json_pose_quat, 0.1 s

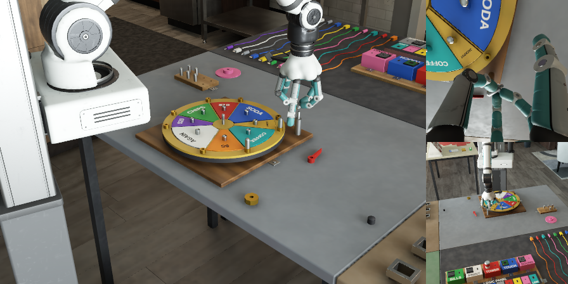R 621 42 87, 0 0 -100, 89 -45 0, 10, tips 0 -13 133, 95 -31 142, 8 10 132, -8 11 133, -95 -31 142. Base. Camera -122 -1047 725, 36 79 -50, 91 -42 -2
{"arm": {"position": [0.621, 0.042, 0.087], "rotation": [0.000, 0.853, 0.523, 0.002], "gripper": 0.010, "thumb": [0.000, -0.013, 0.133], "index": [0.095, -0.031, 0.142], "middle": [0.008, 0.010, 0.132], "ring": [-0.008, 0.011, 0.133], "little": [-0.095, -0.031, 0.142]}, "base": [0.000, 0.000, 0.000]}

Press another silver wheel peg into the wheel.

{"arm": {"position": [0.621, 0.042, 0.084], "gripper": 0.000, "thumb": [0.000, -0.009, 0.130], "index": [0.096, -0.031, 0.142], "middle": [0.006, 0.005, 0.129], "ring": [-0.008, 0.008, 0.132], "little": [-0.095, -0.030, 0.143]}}
